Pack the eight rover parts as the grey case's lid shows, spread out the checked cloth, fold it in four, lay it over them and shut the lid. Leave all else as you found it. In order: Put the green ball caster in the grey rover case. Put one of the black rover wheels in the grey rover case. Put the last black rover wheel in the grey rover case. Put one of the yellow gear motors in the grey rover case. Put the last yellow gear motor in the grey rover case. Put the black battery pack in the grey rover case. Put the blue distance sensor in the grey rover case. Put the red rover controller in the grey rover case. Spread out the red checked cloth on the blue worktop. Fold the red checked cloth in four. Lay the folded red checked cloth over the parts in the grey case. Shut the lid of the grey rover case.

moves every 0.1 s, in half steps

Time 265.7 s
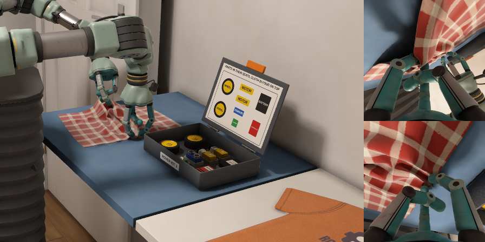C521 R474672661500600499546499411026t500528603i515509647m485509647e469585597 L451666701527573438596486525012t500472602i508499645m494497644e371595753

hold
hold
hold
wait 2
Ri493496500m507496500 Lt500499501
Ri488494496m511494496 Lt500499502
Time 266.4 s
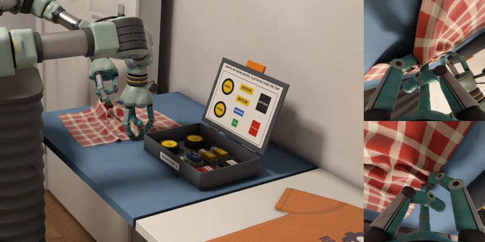C521 R474673661500600499546499411025t500528603i515508647m485509647e469586597 L451666701527573438596486525012t500472600i508499645m494497644e371595753

Ri488493495m512493495 Lt500499502
Ri490494494m510494494
Rm508496496 Lt500501498
hold
Rt500500498
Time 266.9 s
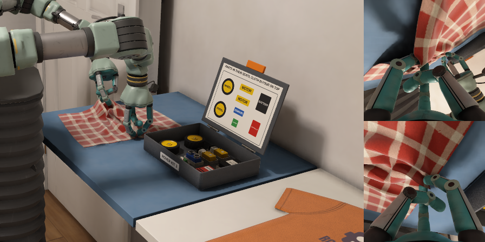C521 R474673661500600499546499411014t500528602i508502645m492502645e469586597 L451666701527573438596486525012t500473600i508499645m494497644e371595753

Rt500499497
hold
Lt500500501
Lt500499501
Rt500500501 Lt500499502
Lt500499502
Rt500501502
Rt500501502 Lt500501498
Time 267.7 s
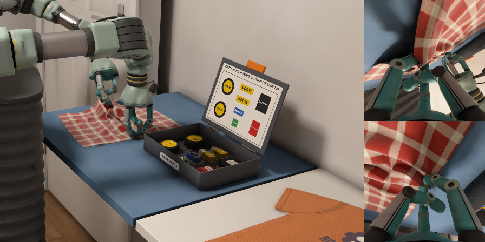C521 R474673661500600499546499411014t500528601i509502645m492502645e469586597 L451666701527573438596486525013t500472602i508499645m494497644e371595753

hold
Rt500500498
R499496498
Rt500499498
R499494498
R498492497 Lt500499501
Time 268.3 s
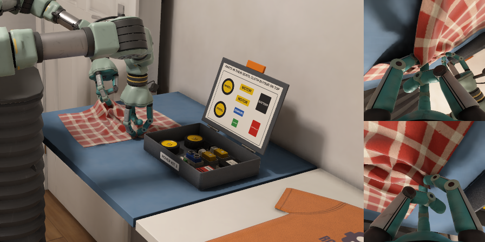C521 R474673661500600499546499411014t500528600i509502645m492502645e469586597 L451666701527573438596486525012t500473600i508499645m494497644e371595753

R498484497t500500501 L497492500t500499502
R498474497 L496488501t500499502
R499466498t500501502 L496482501
R499460498t500501502 L494478502t500500498
R500454497 L494470505t500501498
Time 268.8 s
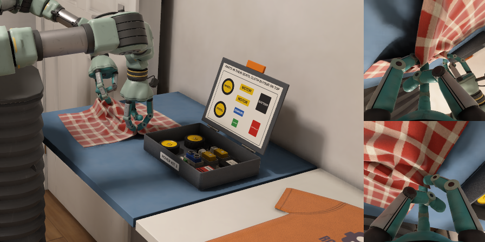C521 R474668661500600499546500411014t500528602i509501645m492501645e469583596 L450664702527573438596486525013t500472601i508499645m494497644e370595754

R500446497t500500498 L493462508
R500438497 L492452509
R499432498t500499498 L492446509
R499432498 L492446509t500500501e487476499
R499438498 L492450506
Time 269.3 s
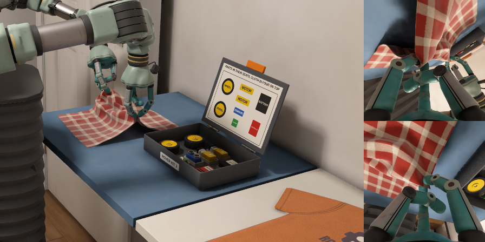C521 R475657661500600500546499411014t500528600i509501645m492501645e468576595 L449655704528573438596486526012t500472600i508499645m494497644e367592754

R500456497t500500501 L494464505t500499501
Lt500499502
Rt500501502 L497488500
Lt500500498
Lt500501497
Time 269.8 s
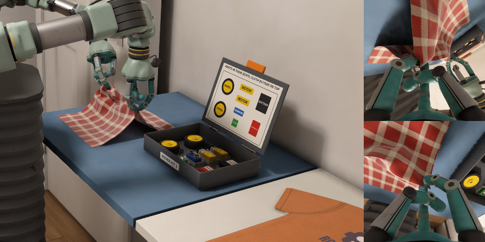C521 R475653661500600499546499411014t500528602i509501645m492501645e468572594 L449652705527573438596486525013t500472601i508499646m494497644e366590754

Rt500499498 Lt500501498
hold
hold
R502480496502498499500 L500478497506500498500t500500501
R506460495503496498500 L502458496513500498500
R510434493504494495500 L504432495522498496500t500499502
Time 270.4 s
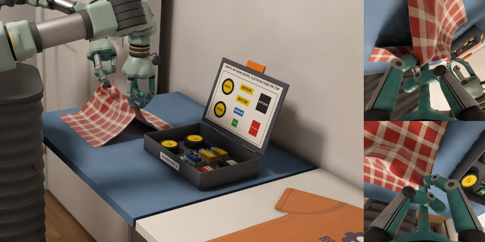C521 R475650661501600500547500412013t500527600i509501645m492501645e468571594 L449649705528575440596485525012t500472600i508499646m494497644e366589754

R514414492505492494500t500501501 L505414494526498495500t500499502
R521404495506492491500t500501502 L510402497532498493500
R530402500507492490500t500501502 L520398503534498492500t500501498
R546410511507494490500 L538406514536498491500
R564420523509494488500t500499499 L556418526533496491500
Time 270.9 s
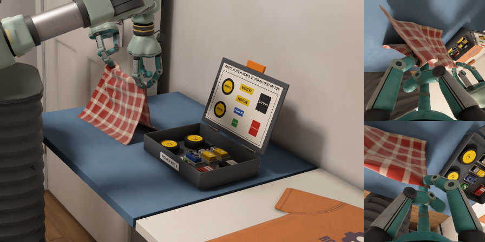C521 R481634662506600504551500414014t500529602i509501645m492501645e466561591 L453633706532584457594475522012t500472600i508499645m494497644e366580754

R579436536509496488500t500499498 L574434537532496489500e556446481
R588450542509498486500t500499498 L585448544529496489500
R590458545509500486500 L589456546528496487500
R588464545509500486500 L585462544525496487500t500499501
R576470539t500500501 L574466537521498487500t500499502
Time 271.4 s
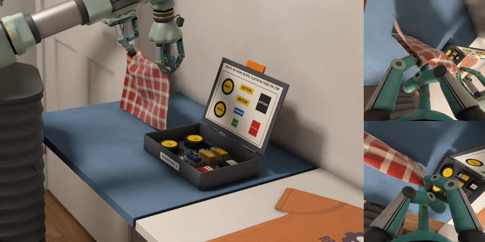C521 R498625670514599510553501415013t500527600i509501645m492501645e463561598 L469624715540588473592465519012t500472600i508499646m494497644e376571750

R559476529506500491500 L560474531517498490500t500499502
R537482517t500501502 L539482519
Rt500501502 Lt500500498
hold
Rt500500498 Lt500501498
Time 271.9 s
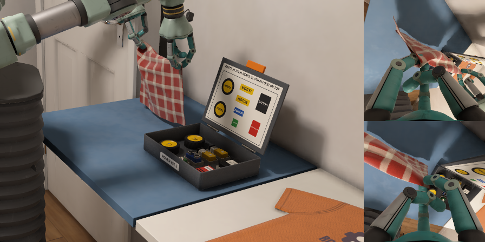C521 R504623674517598511552501415014t500528602i509501645m492501645e460564604 L475621718543588478590460517013t500472600i508499646m494497644e381569748

Rt500499497 L499496498502500499500
R498498497
Lt500500501
hold
Rt500500501 L498496497t500499502
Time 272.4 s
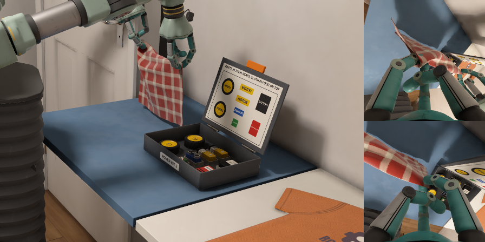C521 R505623674517598511552501415013t500528599i509501645m492501645e460564604 L476621719543588479590460517012t500472600i508499646m494497644e381569748

Lt500499502
Rt500501502
Rt500501502 Lt500501498
hold
Rt500499499 Lt500501498
